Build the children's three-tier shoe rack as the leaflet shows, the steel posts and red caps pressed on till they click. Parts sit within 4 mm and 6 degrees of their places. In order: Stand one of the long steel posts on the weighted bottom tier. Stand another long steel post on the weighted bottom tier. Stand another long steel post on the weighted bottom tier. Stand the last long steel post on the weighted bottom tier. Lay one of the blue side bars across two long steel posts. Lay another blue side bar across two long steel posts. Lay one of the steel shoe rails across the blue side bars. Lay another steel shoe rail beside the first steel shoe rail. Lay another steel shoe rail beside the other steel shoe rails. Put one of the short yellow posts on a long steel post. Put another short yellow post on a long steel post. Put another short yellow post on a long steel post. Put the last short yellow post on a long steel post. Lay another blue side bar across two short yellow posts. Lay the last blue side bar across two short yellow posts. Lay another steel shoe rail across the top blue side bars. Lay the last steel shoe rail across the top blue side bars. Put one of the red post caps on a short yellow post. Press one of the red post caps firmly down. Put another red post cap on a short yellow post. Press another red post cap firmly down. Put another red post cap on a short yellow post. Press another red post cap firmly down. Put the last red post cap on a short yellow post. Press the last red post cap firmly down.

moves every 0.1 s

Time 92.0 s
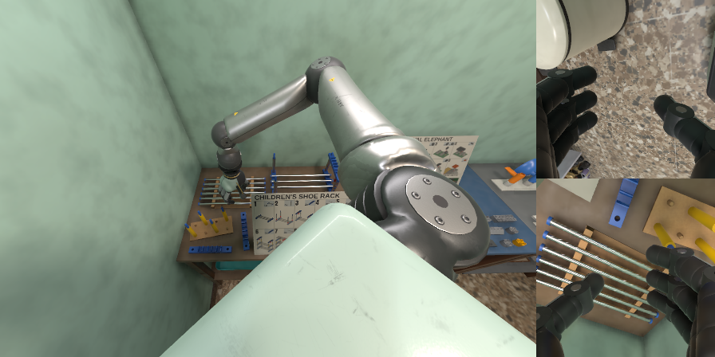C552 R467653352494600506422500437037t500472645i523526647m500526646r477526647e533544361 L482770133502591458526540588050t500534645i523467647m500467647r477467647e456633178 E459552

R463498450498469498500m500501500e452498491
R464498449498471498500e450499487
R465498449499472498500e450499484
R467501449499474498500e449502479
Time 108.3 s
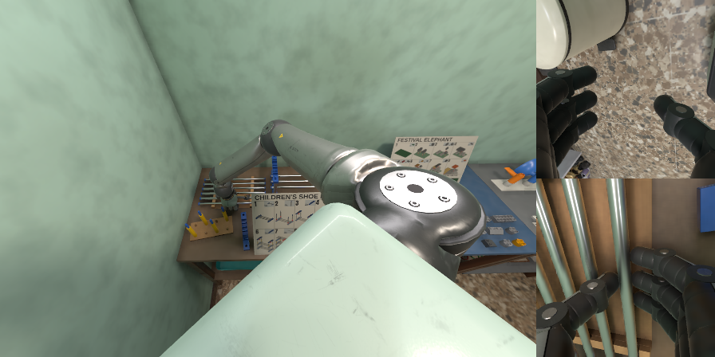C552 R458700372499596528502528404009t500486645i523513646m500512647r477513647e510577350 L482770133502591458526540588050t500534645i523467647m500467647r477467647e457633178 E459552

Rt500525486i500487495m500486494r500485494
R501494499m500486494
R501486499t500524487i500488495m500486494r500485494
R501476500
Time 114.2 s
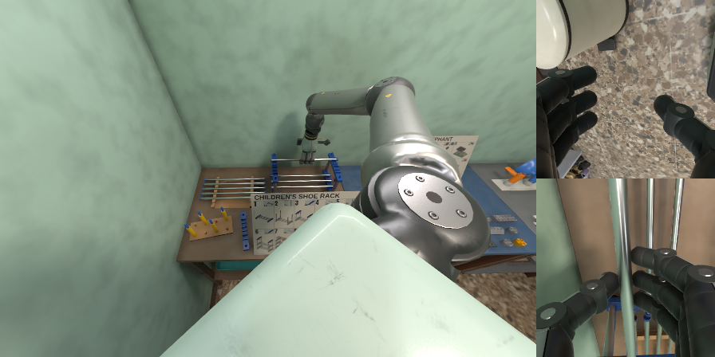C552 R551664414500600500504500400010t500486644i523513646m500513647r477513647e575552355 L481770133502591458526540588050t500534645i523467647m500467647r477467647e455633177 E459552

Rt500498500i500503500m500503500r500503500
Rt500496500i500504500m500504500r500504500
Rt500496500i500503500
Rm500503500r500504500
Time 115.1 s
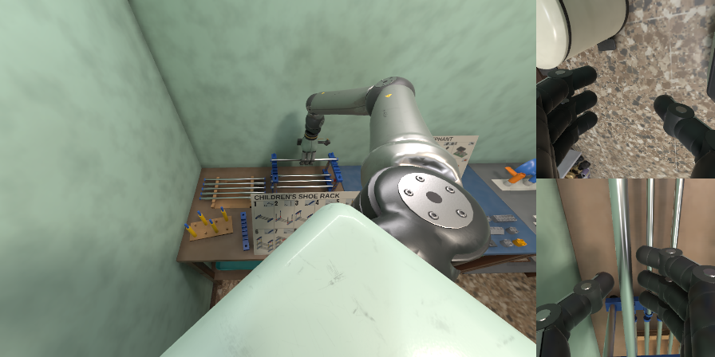C552 R551664414500600500504500400021t500480645i523518647m500518647r477519647e575552355 L481770133502591458526540588050t500534645i523467647m500467647r477467647e455633177 E459552

R500491498
R499483498
R495477497
R489475495501500500500
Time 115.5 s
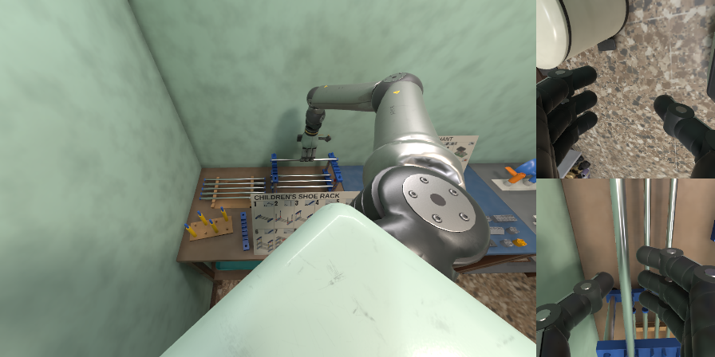C552 R550656413499600500503500400021t500480645i523518646m500518647r477519647e578550354 L481770133502591458526540588050t500534645i523467647m500467647r477467647e455633177 E459552

R477480490
R463487484502500500500
R452493479503500500500
R448497477503500500500
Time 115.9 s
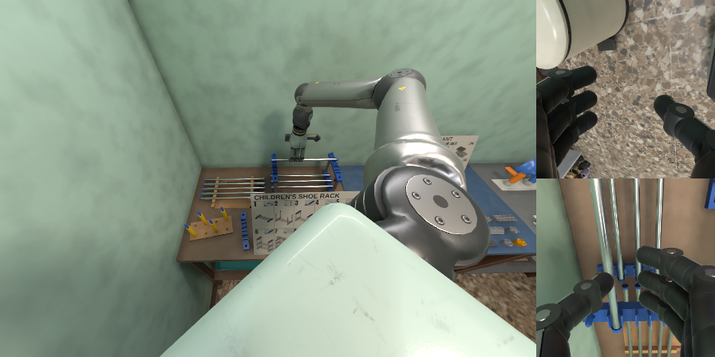C552 R536652408499600503503503400021t500480645i523518646m500518647r477519647e578548354 L481770133502591458526540588050t500534645i523467647m500467647r477467647e455633177 E459552

R447501476504500500500
R447503477504500501500e478499508
R447504476504500501500e473499509
R446503476505501500500e469501509
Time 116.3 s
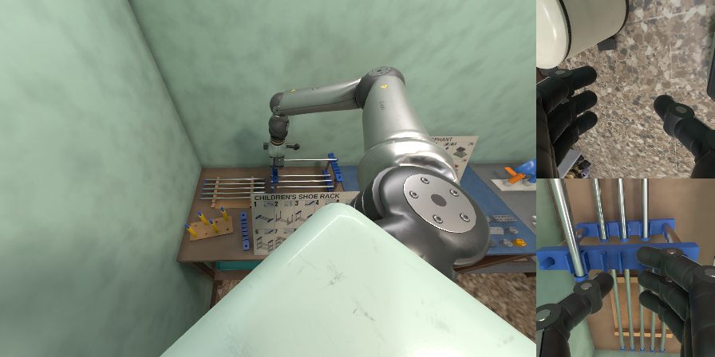C552 R509654397499599510503510401021t500480645i523518646m500518647r477519647e568548358 L481770133502591458526540588050t500534645i523467647m500467647r477467647e457633178 E459552

R447504476505501500500e466503508
R447504476505500501500e463503507
R446504476505500501500
R447505476505500500500
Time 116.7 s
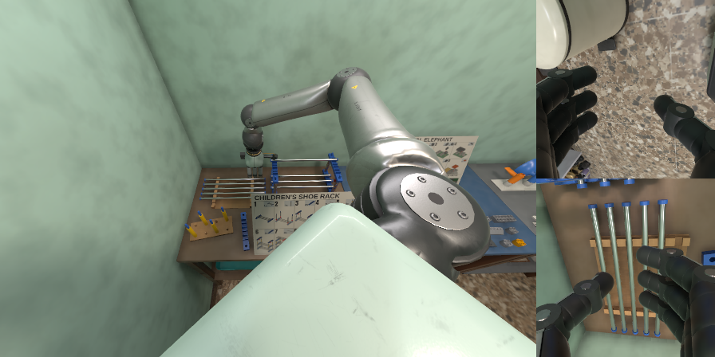C552 R486656388499598518503518402021t500480645i523518646m500518647r477519647e552550361 L482770133502591458526540588050t500534645i523467647m500467647r477467647e457633178 E459552

R449510477505500500500
R450515478504500500500
R454525479504500500500
R460533482e454520491
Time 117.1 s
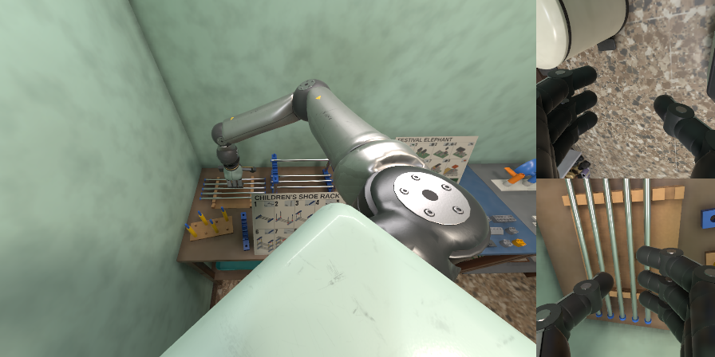C552 R467663380500597524503524403021t500480645i523518646m500518647r477519647e530556360 L482770133502591458526540588050t500534645i523467647m500467647r477467647e457633178 E459552

R471540486502500501500
R481542491503500501500
R492541494
R498535497
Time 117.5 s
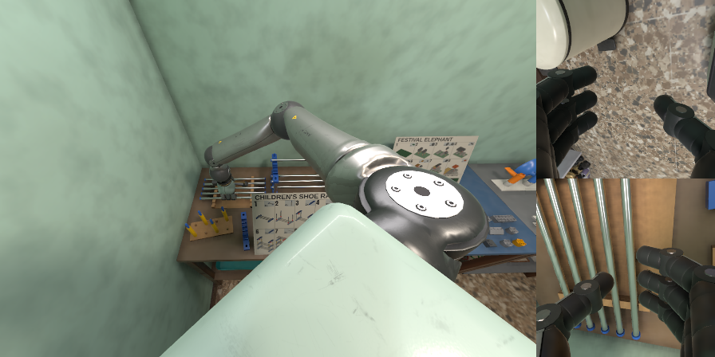C552 R457683376499596527503527404021t500480645i523518646m500518647r477519647e517567355 L482770133502591458526540588050t500534645i523467647m500467647r477467647e456633177 E459552

R501526500
R501517500
R501507499501500500500
hold
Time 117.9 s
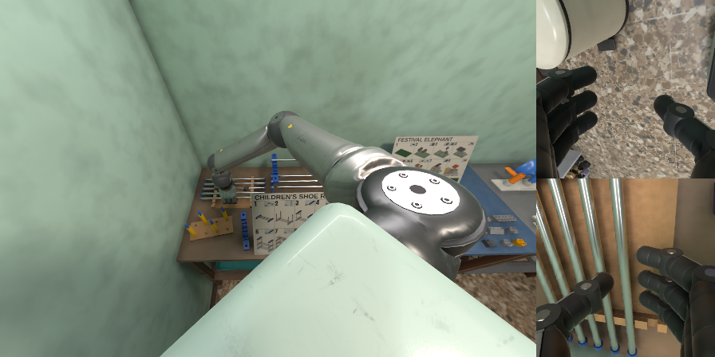C552 R457690376499596527503527404021t500480645i523518646m500518647r477519647e515572353 L482770133502591458526540588050t500534645i523467647m500467647r477467647e456633177 E459552

R500499499
hold
R501500500
R502506503
R502513505
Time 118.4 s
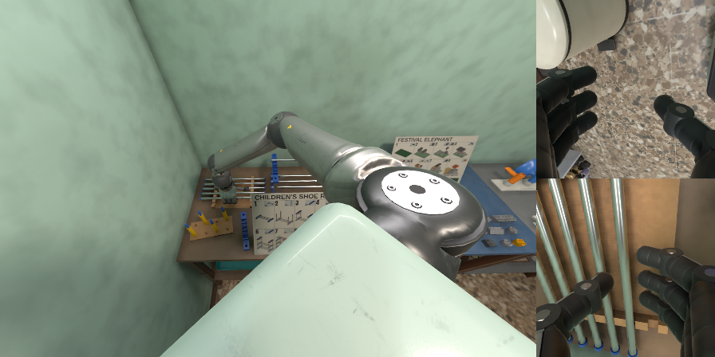C552 R457691377499596527503527404021t500480645i523518646m500518647r477519647e514573353 L482770133502591458526540588050t500534645i523467647m500467647r477467647e456633178 E459552

R501517506
R501518506
R500515504
R501510502
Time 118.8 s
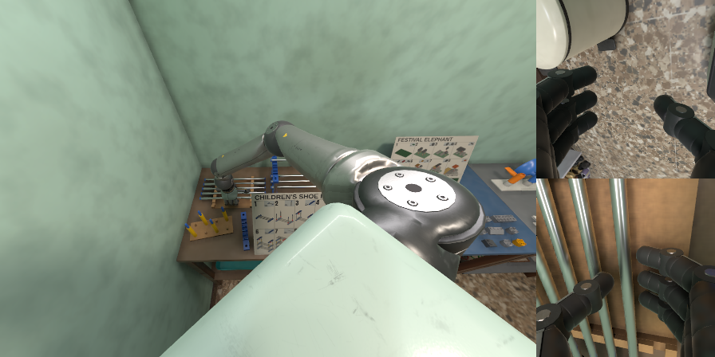C552 R458699379500596527503527404021t500480645i523518646m500518647r477519647e512579350 L482770133502591458526540588050t500534645i523467647m500467647r477467647e456633177 E459552

R501504501
Rt500499500
hold
Rt500498500
Rt500500501i500499500m500498500r500498500
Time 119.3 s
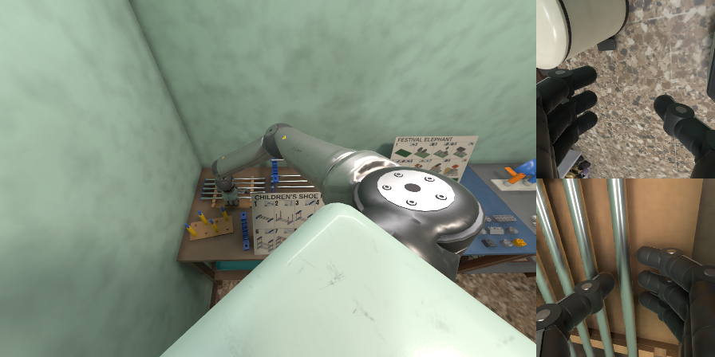C552 R458700380499596528503528404020t500481644i523518646m500518647r477518647e512579349 L482770133502591458526540588050t500534645i523467647m500467647r477467647e456633178 E459552

Rt500504500i500496500m500495500r500495500
Rr500495500
Rt500504500i500496500m500495500r500495500
Rt500504500i500496500m500495500r500494500
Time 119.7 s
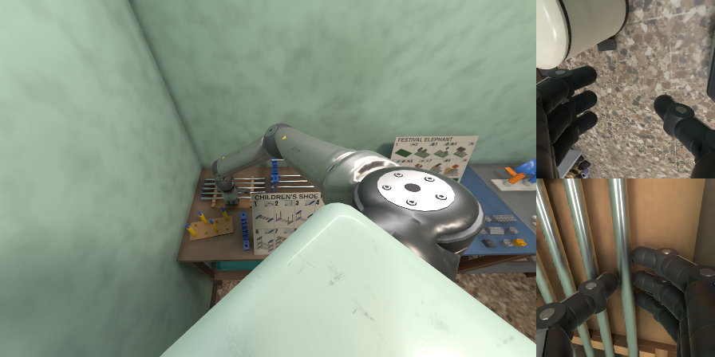C552 R458700380499596528503528404011t500485645i523514646m500514647r477514647e512579349 L482770133502591458526540588050t500534645i523467647m500467647r477467647e456633177 E459552

Rt500504501i500496501
Rt500501500i500501500m500499499r500499499
Rt500511495i500495498m500494497r500494497
R500498500t500521488i500490495m500489495r500488494
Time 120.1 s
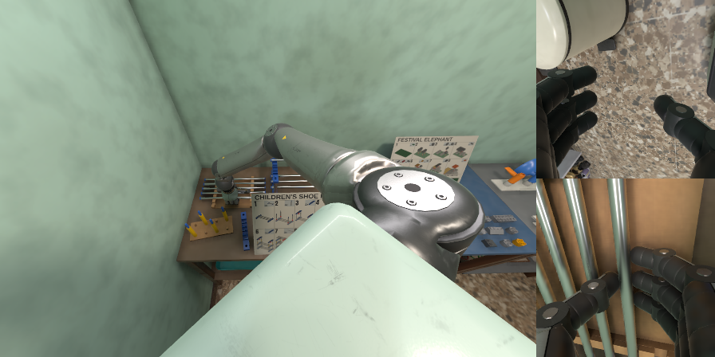C552 R458700380499596528503528404008t500487645i523512646m500512646r477512647e512579349 L482770133502591458526540588050t500534645i523467647m500467647r477467647e456633178 E459552

R500491499t500522487i500488495m500487495r500487494
R500482499t500522488i500488495m500487495r500486494
R501472500t500523487i500487495m500485494r500485494e506480509
R501464500t500525486i500486494m500484494r500484494e507474511
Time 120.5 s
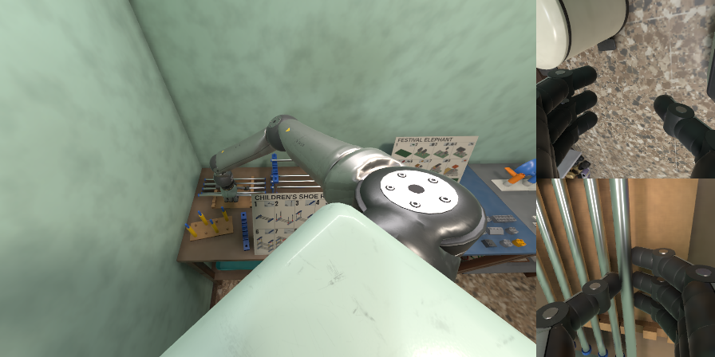C552 R458693380499596528503528404006t500488644i523512646m500512646r477511646e514575352 L482770133502591458526540588050t500534645i523467647m500467647r477467647e457633177 E459552

R500455499
R501447500
R503442501t500524486
R509443501
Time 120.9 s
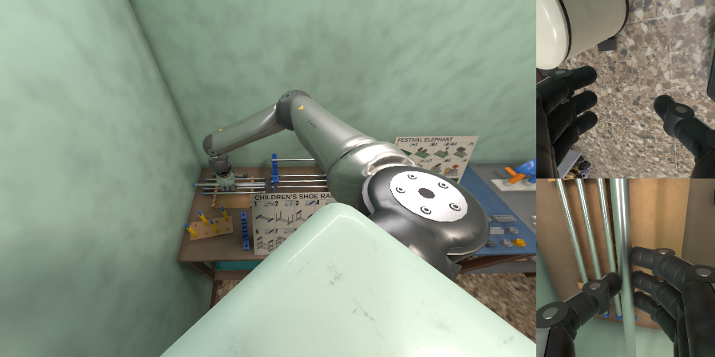C552 R459668380499596528503528404006t500488644i523512646m500511646r477511647e520561357 L482770133502591458526540588050t500534645i523467647m500467647r477467647e456633177 E459552

R520448504t500523488i500487495m500486494r500486494
R533456508e537471509
R545467512e546477507
R553479514e551486504
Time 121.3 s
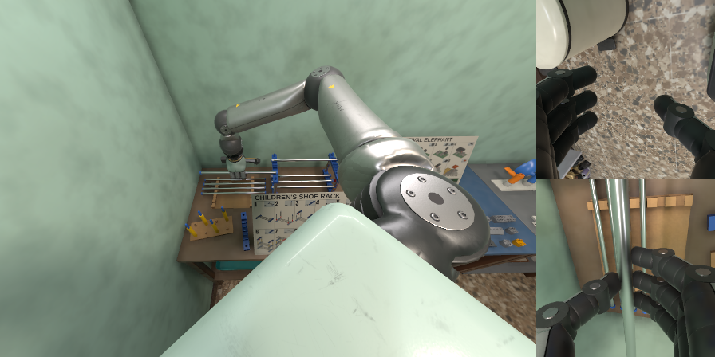C552 R471652383499596528502528404006t500488644i523512646m500511646r477511647e537549361 L482770133502591458526540588050t500534645i523467647m500467647r477467647e457633178 E459552

R556491514e553493500
R556497514t500522488i500488495r500487494e553497496
R555501514m500487494e551500493
R556502514e551501490
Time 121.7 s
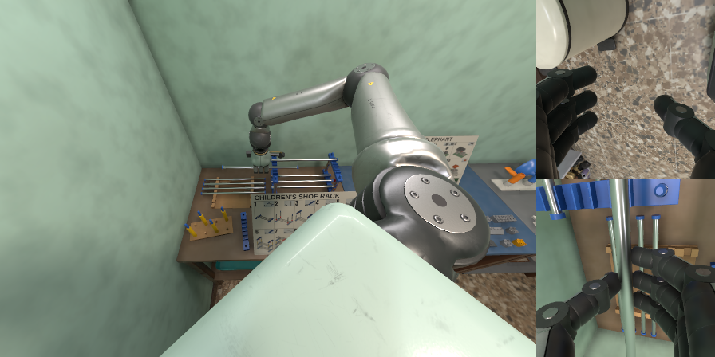C552 R496651390499596527502527404006t500488644i523512646m500511646r477511646e560547360 L482770133502591458526540588050t500534645i523467647m500467647r477467647e456633177 E459552

R557502514e550502486
R557503513501500500500e548503483
R556503513
R555503513
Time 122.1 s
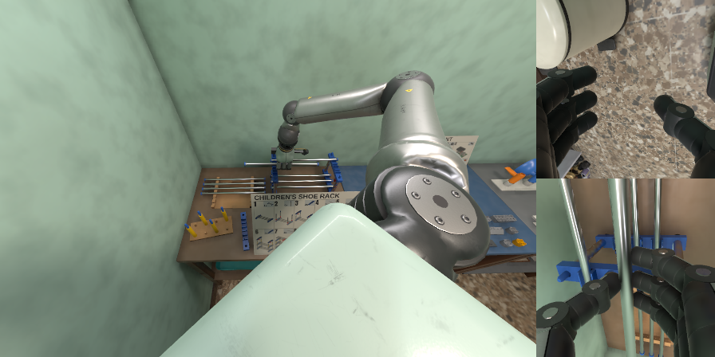C552 R523653397499596527502527404006t500488644i523512646m500511646r477511646e582548352 L481770133502591458526540588050t500534645i523467647m500467647r477467647e456633178 E459552

R553503513
R549503512
R543503510
R537504508
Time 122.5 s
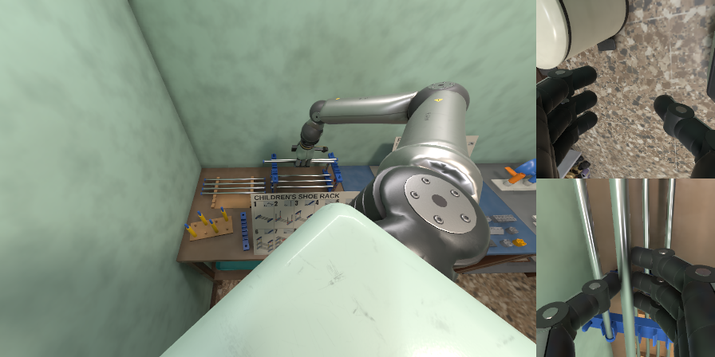C552 R544655402499596527502527404006t500488644i523512646m500511646r477511646e596550343 L481770133502591458526540588050t500534645i523467647m500467647r477467647e456633178 E459552

R526504506
R515503503501501500500
R507501501
hold
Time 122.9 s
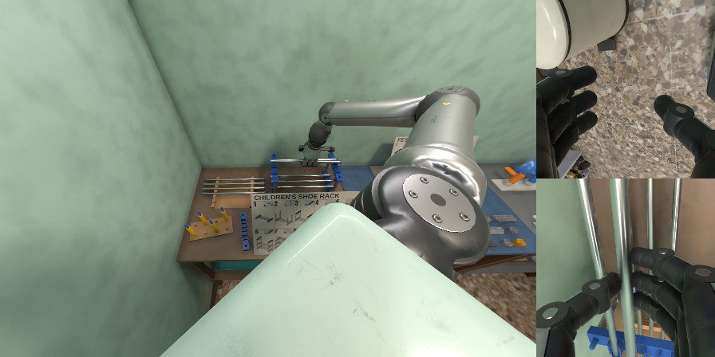C552 R550656404499596528502528404006t500488644i523512646m500511646r477511646e599551340 L481770133502591458526540588050t500534645i523467647m500467647r477467647e456633178 E459552

hold
hold
R501503499500499499500
R502506499500498499500
R502506499500498499500
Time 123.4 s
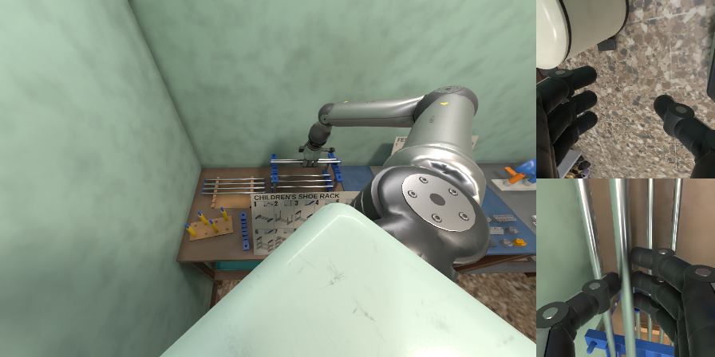C552 R551658404499596527503527404006t500488644i523512646m500511646r477511646e599551341 L481770133502591458526540588050t500534645i523467647m500467647r477467647e456633178 E459552

R501506498
R500506498500499500500
R500505499
R500505499
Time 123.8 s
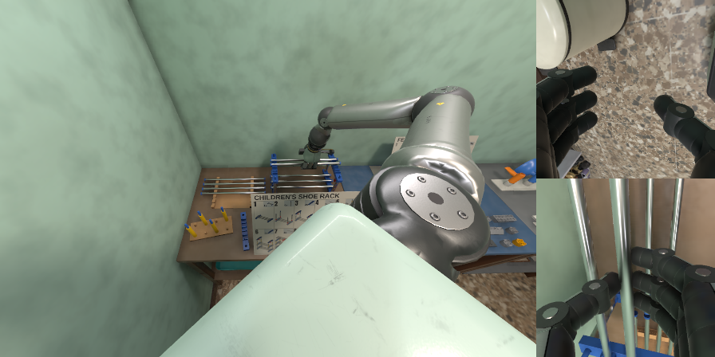C552 R551661404499596527505527404006t500488644i523512646m500511646r477511646e598552342 L481770133502591458526540588050t500534645i523467647m500467647r477467647e456633178 E459552

R500505499
R500505499
R500505499
R500503498
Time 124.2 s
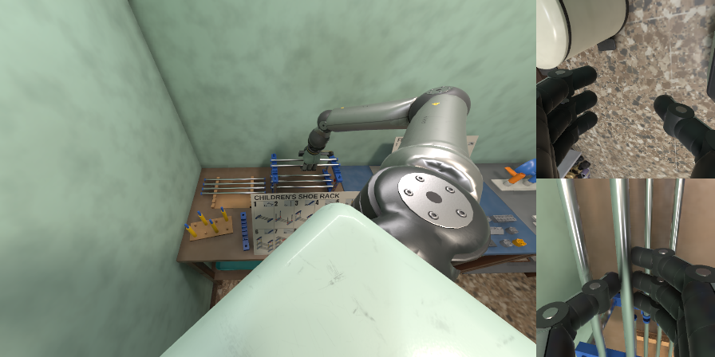C552 R551664404499596527505527404006t500488644i523512646m500511646r477511646e597552342 L481770133502591458526540588050t500534645i523467647m500467647r477467647e456633178 E459552

hold
hold
hold
Rt500512495i500494498m500493497r500493497
Rt500501500i500499500m500499500r500499500
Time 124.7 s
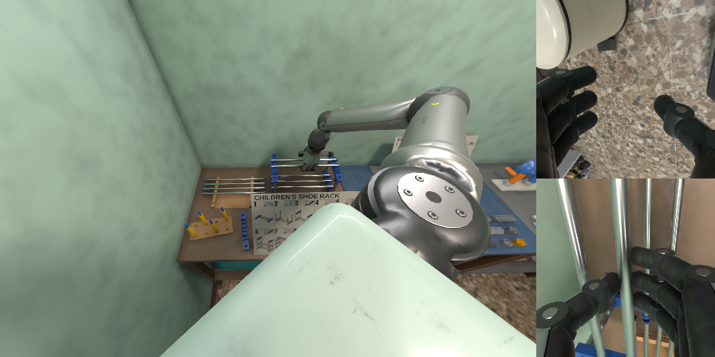C552 R551664404499596527505527404006t500488644i523512646m500511646r477511646e597552343 L481770133502591458526540588050t500534645i523467647m500467647r477467647e456633178 E459552

Rt500499500i500501500m500501500r500501500
hold
Rt500500499i500501500m500501500r500501500
Rt500500499i500501500m500501500r500501500
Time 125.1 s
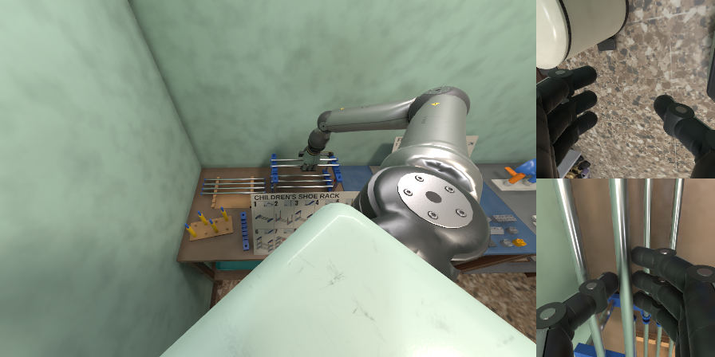C552 R551664403499596527505527404010t500485644i523513646m500513646r477512647e597552342 L481770133502591458526540588050t500534645i523467647m500467647r477467647e456633178 E459552

R499499499t500496500i500504500m500504500r500504500
Rt500496500i500504500
hold
Rm500503500r500503500
Rt500498500i500501500
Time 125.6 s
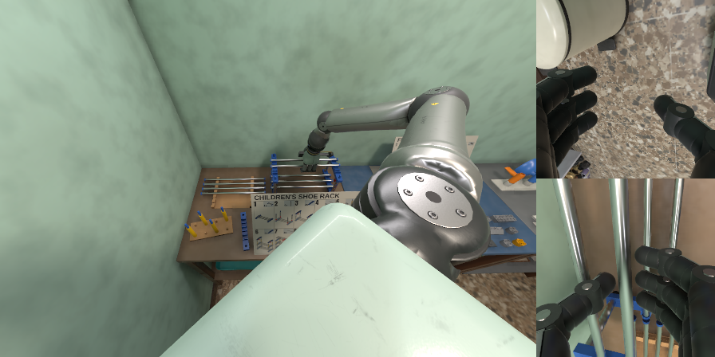C552 R551664403499596527505527404018t500482644i523517646m500517646r477517647e597552343 L481770133502591458526540588050t500534645i523467647m500467647r477467647e456633178 E459552

Ri500501500r500502500
Rt500499501
hold
R500494498
R500486495
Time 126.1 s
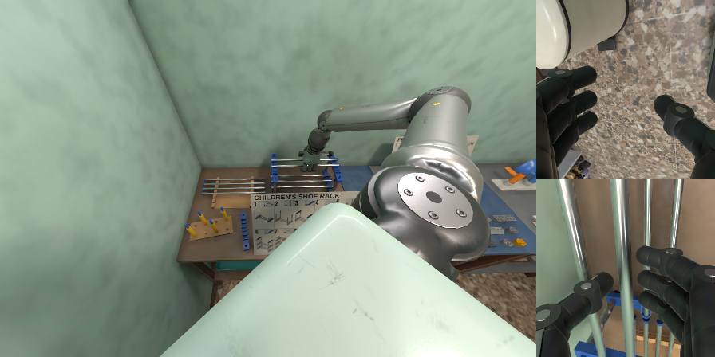C552 R551663403499596527505527404021t500480645i523518646m500518646r477518647e597552342 L481770133502591458526540588050t500534645i523467647m500467647r477467647e456633177 E459552

R499478494
R498471494
R488468495
R473469493
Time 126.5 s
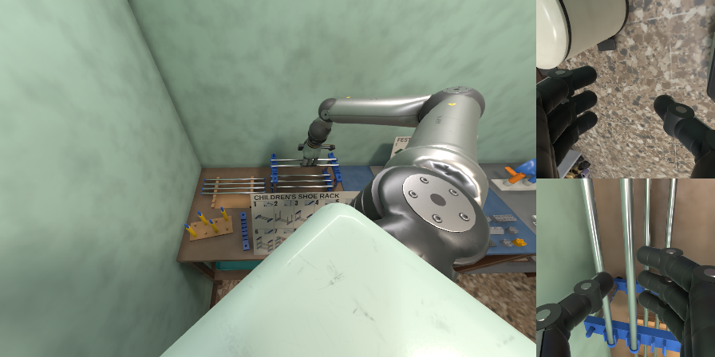C552 R547651401499596528505528404021t500480645i523518646m500518646r477518647e600551340 L481770133502591458526540588050t500534645i523467647m500467647r477467647e456633178 E459552

R457477491
R446490489e468492526
R440502488e457491529 Le499500500
R440509488500501500500e452494528
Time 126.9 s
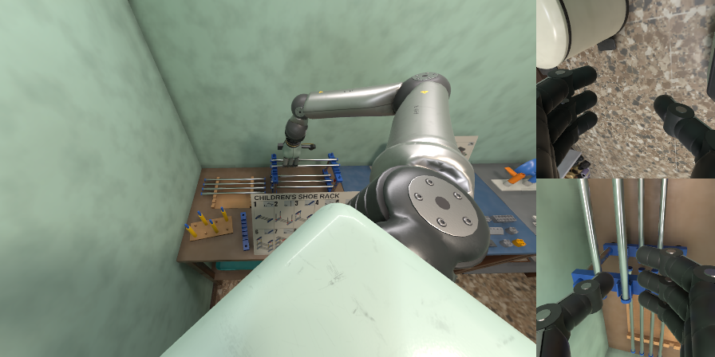C552 R524648397500596528505528404021t500480645i523518646m500518646r477518647e588548349 L481770133502591458526540588050t500534645i523467647m500467647r477467647e457633178 E459552

R442512487e449499525
R441513487
R442514486
R442514486500500501500
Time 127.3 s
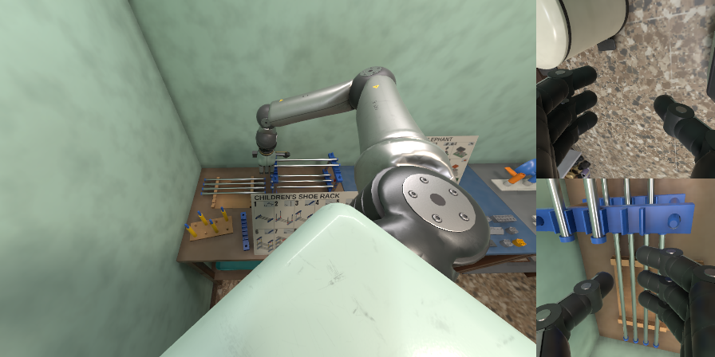C552 R498654392500596528504528404021t500480645i523518646m500518646r477518647e564549359 L481770133502591458526540588050t500534645i523467647m500467647r477467647e456633177 E459552

R443515487
R443516488e442510505
R445520487e440514500
R447527488500501500500e442520495
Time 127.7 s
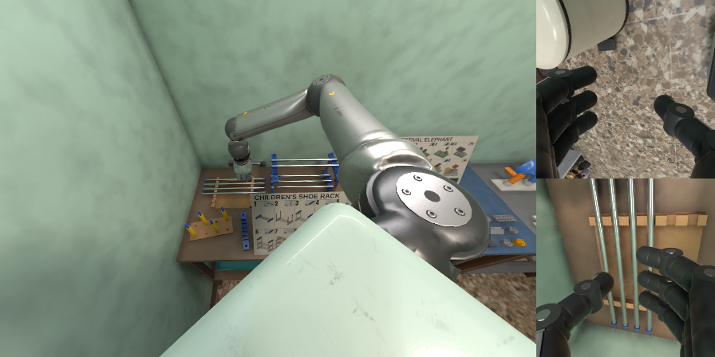C552 R474663387500596528504528404021t500480645i523518646m500518646r477518647e539554361 L482770133502591458526540588050t500534645i523467647m500467647r477467647e456633177 E459552

R454534489499501501500e449524491 Le501500500
R463540491
R474541494
R484539496
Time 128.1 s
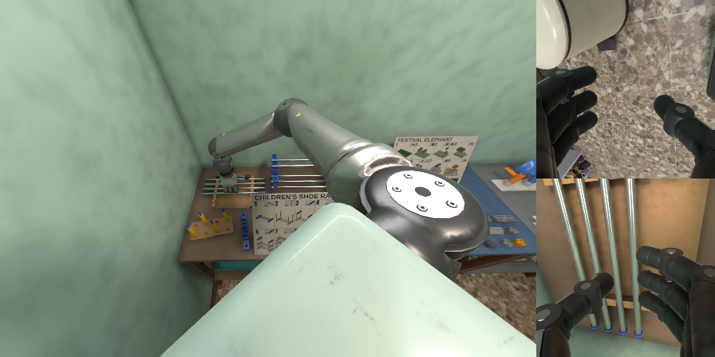C552 R459681385500596527503527404021t500480645i523518646m500518646r477518647e519566356 L482770133502591458526540588050t500534645i523467647m500467647r477467647e457633177 E459552

R493532497
R499523498
R501513500
hold
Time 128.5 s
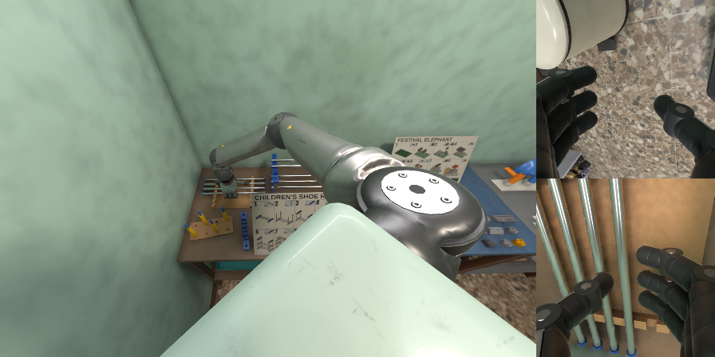C552 R457690384499596527503527404020t500480645i523518646m500518646r477518647e514573353 L482770133502591458526540588050t500534645i523467647m500467647r477467647e457633177 E459552

R500500500
hold
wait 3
R502499500
hold
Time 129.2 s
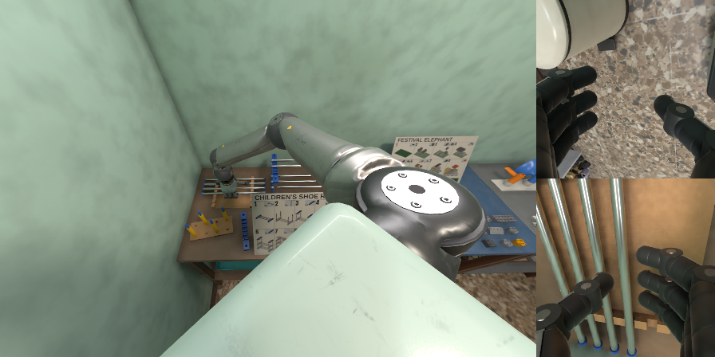C552 R457690384499596527503527404020t500480645i523518646m500518646r477518647e515573353 L482770133502591458526540588050t500534645i523467647m500467647r477467647e457633177 E459552

hold
hold
R500506502
R500513505
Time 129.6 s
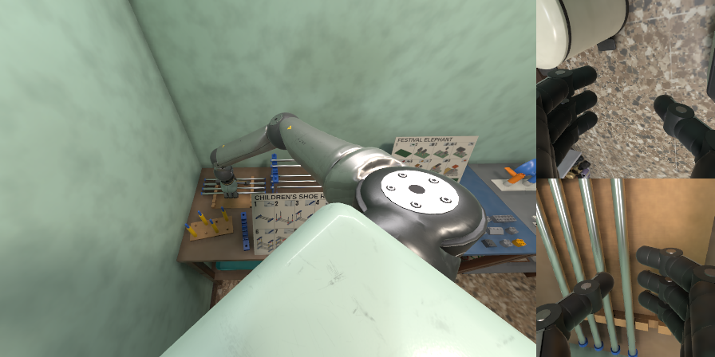C552 R457691385499596527503527404020t500480645i523518646m500518646r477518647e514574352 L482770133502591458526540588050t500534645i523467647m500467647r477467647e457633178 E459552

R501517506
R500517506
R501515504
R501510502
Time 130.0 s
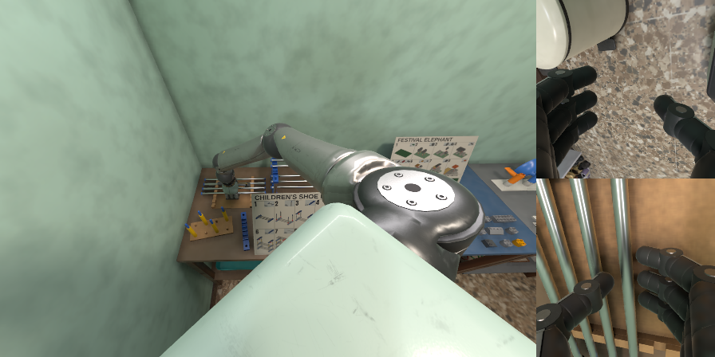C552 R457698388499596527503527404020t500480645i523518646m500518646r477518647e511580349 L482770133502591458526540588050t500534645i523467647m500467647r477467647e457633177 E459552

R501505500
Rt500499500
Rt500498500 L501500500
hold
Rt500501500i500499500m500499500r500498500
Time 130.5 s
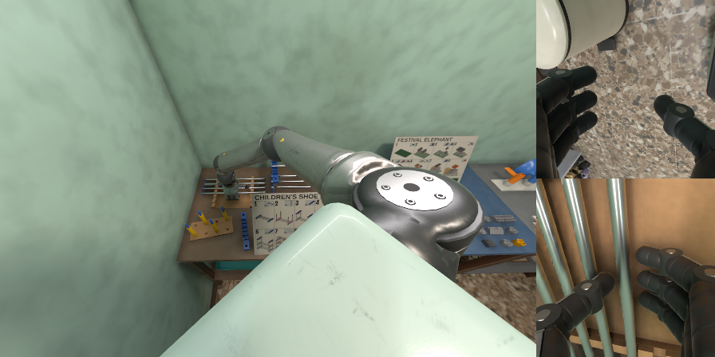C552 R457700388499596527503527404019t500481645i523518646m500518646r477518647e510581348 L482770133502591458526540588050t500534645i523467647m500467647r477467647e457633178 E459552

Rt500504500i500496500m500496500r500495500
hold
Rt500504500i500496500m500496500r500495500
Rt500504500i500496500m500496500r500495500
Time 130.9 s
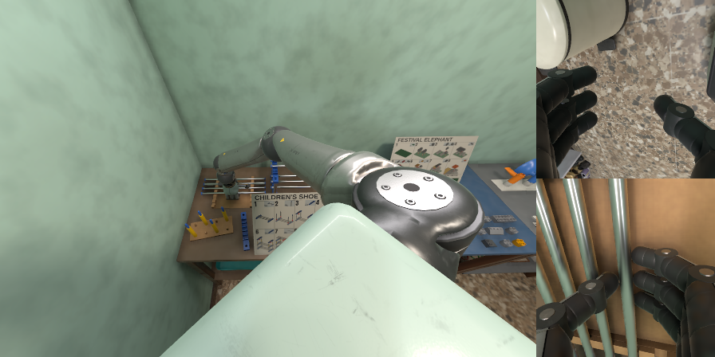C552 R457700388499596527503527404012t500485644i523514646m500514646r477513647e510581348 L482770133502591458526540588050t500534645i523467647m500467647r477467647e457633177 E459552

Rt500504500i500496500m500496500
Rt500504499i500498500m500498500r500497499
Rt500516493i500493497m500492497r500491496
R501498500t500526485i500487494m500487494r500485493
R500491500t500524486
